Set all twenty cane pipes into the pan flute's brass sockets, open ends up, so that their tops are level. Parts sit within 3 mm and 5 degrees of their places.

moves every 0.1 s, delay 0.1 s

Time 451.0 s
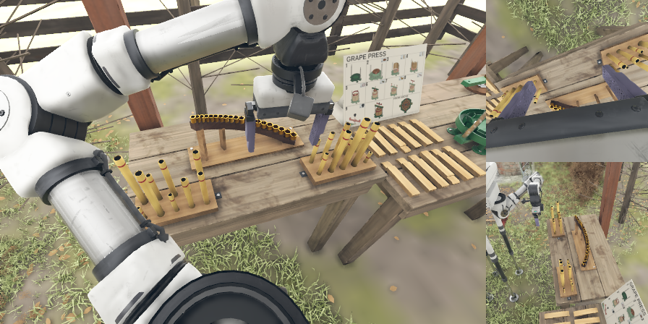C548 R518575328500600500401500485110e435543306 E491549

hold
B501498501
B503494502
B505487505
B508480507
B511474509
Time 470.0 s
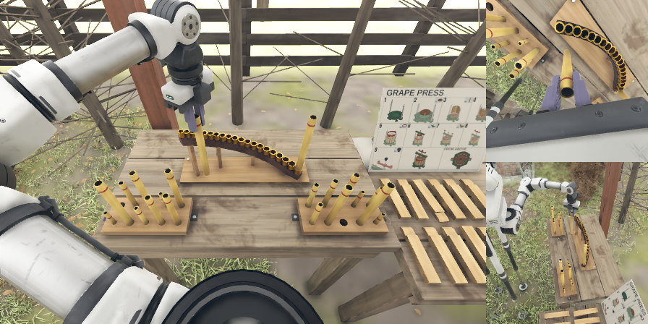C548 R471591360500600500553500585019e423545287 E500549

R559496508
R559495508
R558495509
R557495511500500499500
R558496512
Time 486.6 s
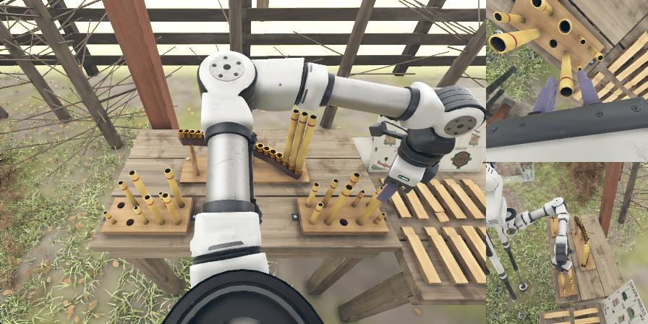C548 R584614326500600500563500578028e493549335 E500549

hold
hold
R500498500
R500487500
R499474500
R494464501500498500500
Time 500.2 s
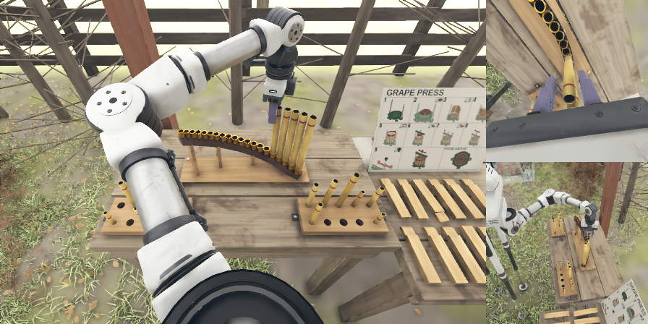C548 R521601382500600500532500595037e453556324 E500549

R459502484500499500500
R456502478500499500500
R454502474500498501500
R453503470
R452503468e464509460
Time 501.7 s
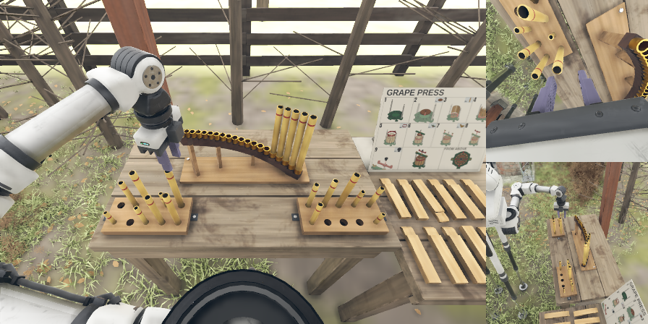C548 R456605343501600500525500597037e412559265 E500549

R494500496
R498500499
hold
hold
R500515500
R500530500
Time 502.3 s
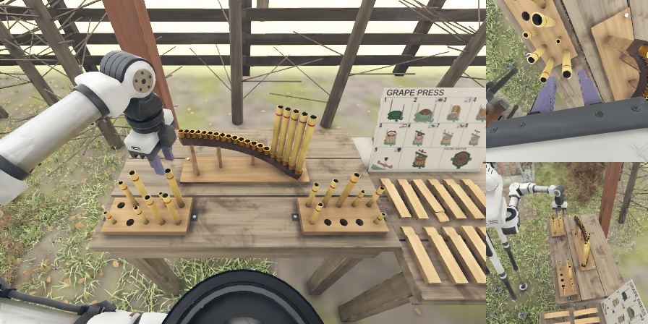C548 R452605340500600500524500597037e411560260 E500549

R500534499
R500526500
R500515500
hold
hold
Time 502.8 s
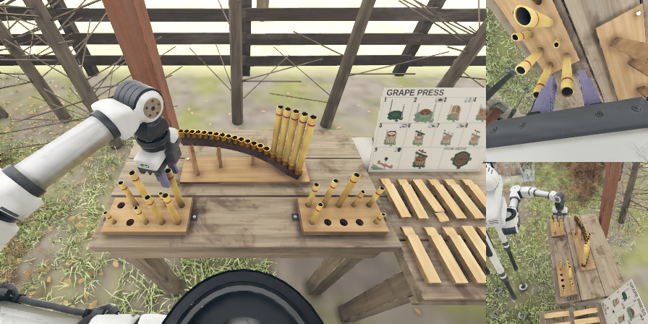C548 R452618340500600500524500597037e410565260 E500549

R500499500500500500463
hold
R500500500
hold
hold
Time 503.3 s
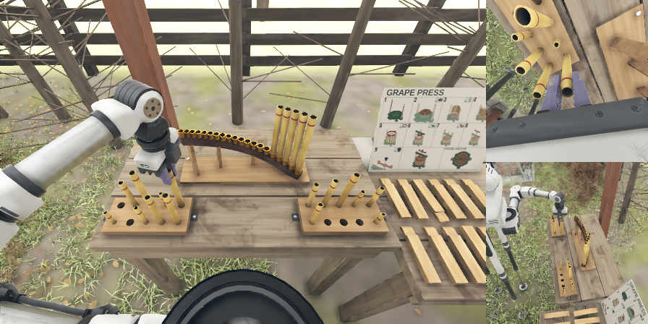C548 R452618340500600500524500597017e410565260 E500549

hold
R500498500
R500489499
R501478500
R509472505
R521472512
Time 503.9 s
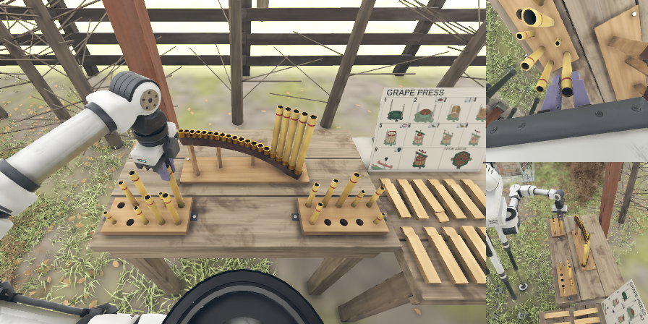C548 R453612340500600500524500597017e411563260 E500549

R533476518
R541478523
R546480526500500499500e516487546
R549482527e520489549
R550485528
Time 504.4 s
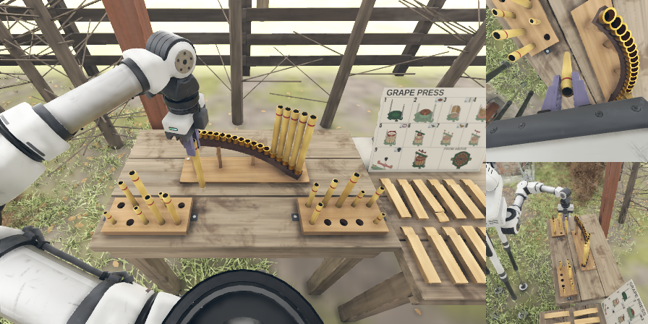C548 R469601349500600500524500597017e416554277 E500549

R550486529
R550487529
R550488530
R549489531
R547489532
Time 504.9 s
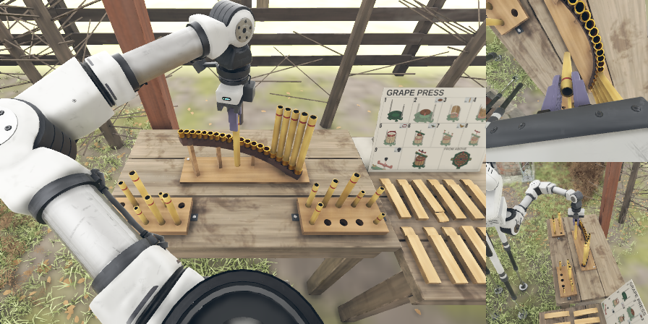C548 R497593366500600500524500597017e431548301 E500549

R543492533
R537494533
R526498529e530504525
R515500523
R506502513
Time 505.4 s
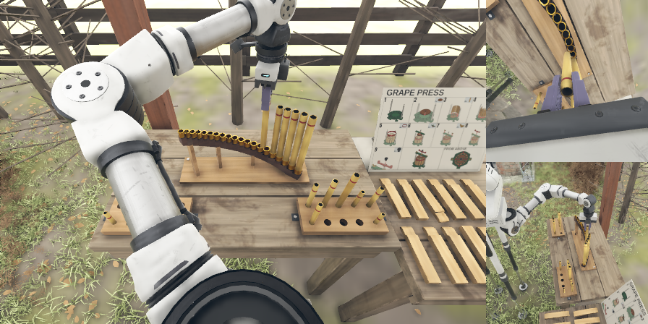C548 R516590381500600500524500597017e450545319 E500549

hold
hold
hold
hold
R504504500
R508508499
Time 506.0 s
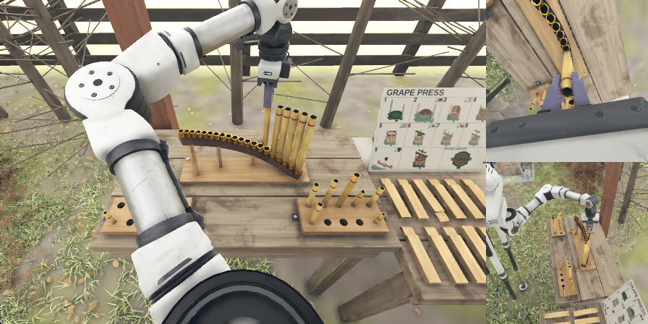C548 R517591384500600500524500597017e453546321 E500549

R507514499
R503518500
R500520500
R500519500
R500512500
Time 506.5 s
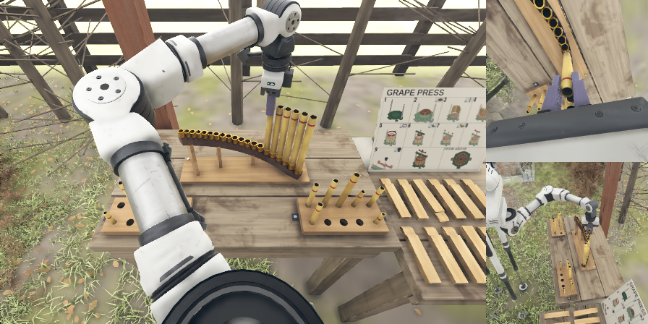C548 R519598383500600500524500597017e453549322 E500549

hold
hold
R500502500500500500519
hold
hold
hold
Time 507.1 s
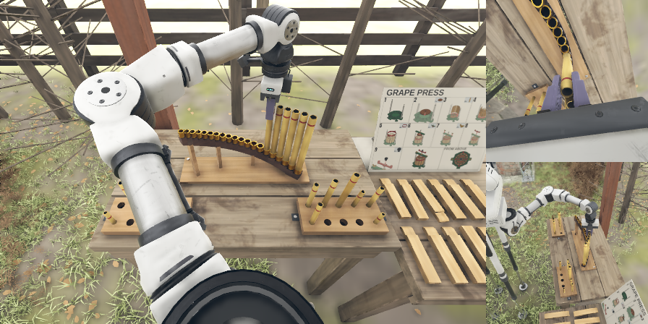C548 R519600383500600500524500597017e453550322 E500549

hold
hold
R493500500
R481501501
R468501499
